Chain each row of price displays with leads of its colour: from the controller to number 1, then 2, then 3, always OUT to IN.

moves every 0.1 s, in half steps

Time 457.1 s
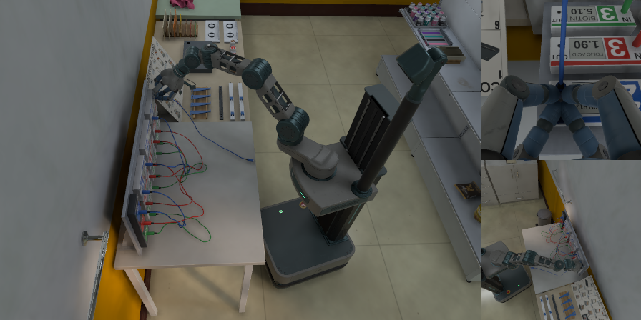C552 R414779559435576494450452428005t500485655i514500655m500509653r491500653e521728537

R491500506475500501500t500520487i469500477m500475481r526500480
R491500504479500502500t500523485i465500473m500471477r529500476
R492498498497500503500t500524484i463500471m500470475r530500475
R491498494518498504500
R490496490532498505500
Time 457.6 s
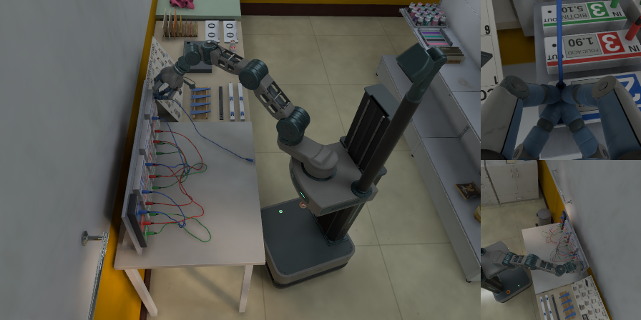C552 R414779559436576488450447431004t500485655i514500655m500508652r491500652e520732540

R490498490534500503500
R491498492528500504500
R491498494516500503500
R488496497500500502500
R487496501487500501500
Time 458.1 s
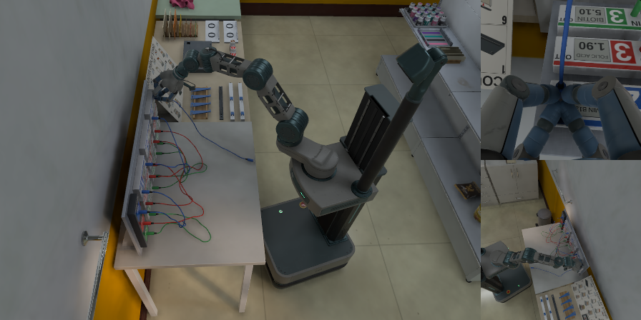C552 R414780559435576501450459424004t500485655i514500655m500508652r491500652e522725532

R487496501487500501500
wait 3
R486496497
hold
R484496497
hold
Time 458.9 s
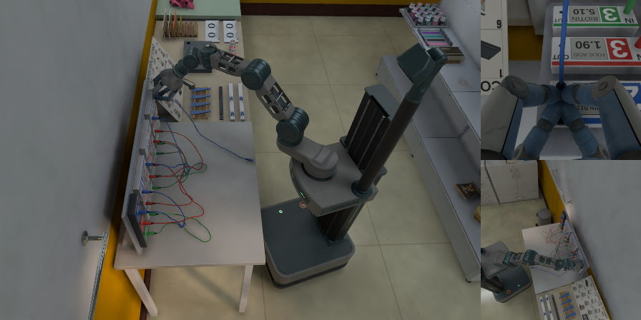C552 R414780559436577497449455426004t500486655i515500655m500508652r491500652e521727535

hold
R490498498
R496498499
R500500498
R504500499
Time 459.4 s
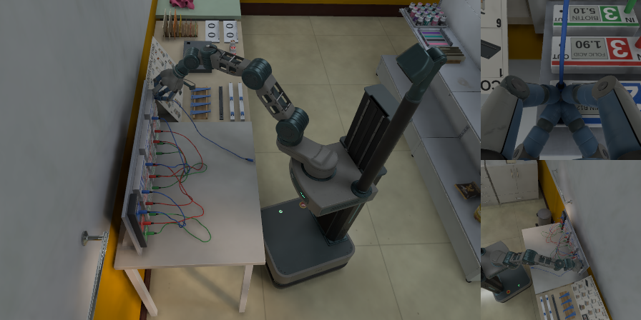C552 R414780559435576497450455426004t500486655i515500655m500508652r491500652e522726535

R504500499
R504500499t500521486i467500474m500474479r527500478
Rt500524484i463500471m500471476r530500475
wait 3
R502500498t500523484i464500471
R500500498t500516490i473500481m500480485r520500485
R500500500t500501498i493500495m500500498r500500498
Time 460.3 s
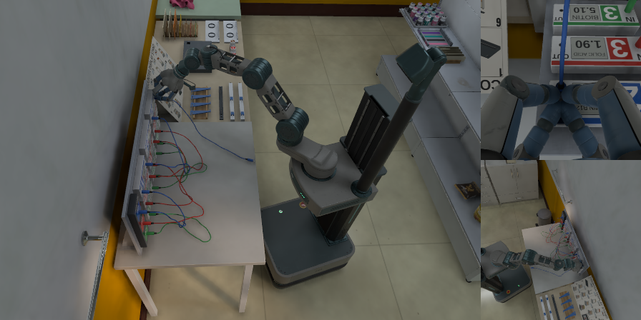C552 R414780559435576497451454426004t500486655i514500655m500508652r491500652e522726534

R500500500t500490503i509500502m500515505r485500505
Rt500488503i512500502m500516505r484500505
R502498500t500488504i514500504m500514505
R500496500i511500503m500514505r486500505
R505492497t500499500i504500501m500513504r486500504
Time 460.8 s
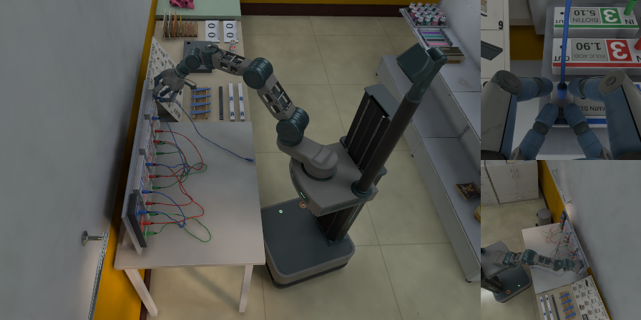C552 R415779559435576497450454426025t500474658i525500657m500518655r483500655e523725535

R513486497i499500499m500513504r486500504
R525478497t500502499i497500499m500512503r488500503
R539476498500504500500t500501500m500508503r491500503
R552482495498516498500m500499500r501500500
R560490488498528498500m500495499r505500499e558454459
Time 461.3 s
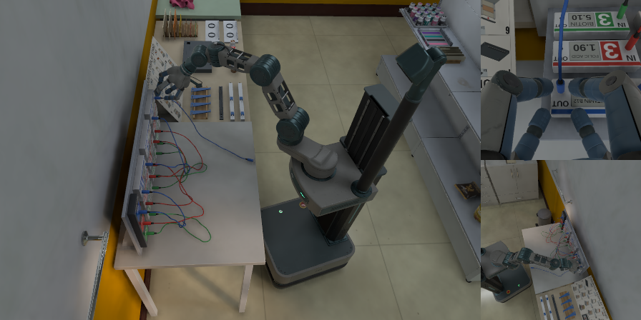C552 R423775559435576500447454429039t500474658i526500657m500532659r468500659e531719531

R562506477499542496500m500494498r507500498
R565520475499556494500
R566530469500566492500
R565534465500572492500r501500500
R566534467497574493500m500499500
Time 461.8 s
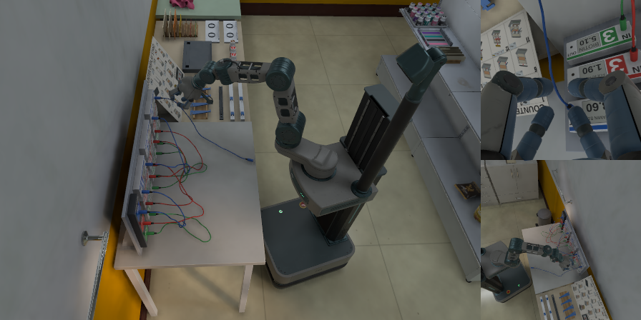C552 R440780553445578529418456464033t500474658i525500657m500526657r474500657e542710513

R566534467497574493500
R564536469497574493500
R562536466495574493500
R562536466495574495500
R564534469495576495500
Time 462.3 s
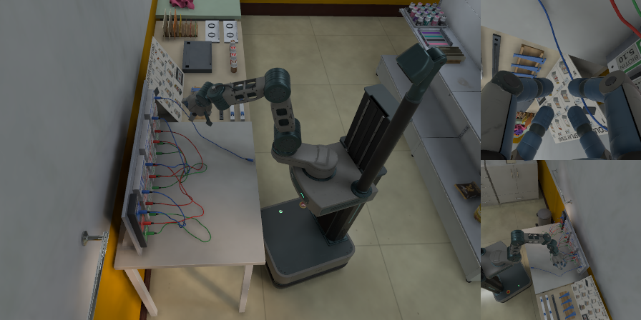C552 R458789545476582552412459523032t500474658i525500657m500525657r474500658e537710498

R564536469495576497500
R562536470494574499500
R564536471494574499500
R564536471494574499500
R564536471494574501500
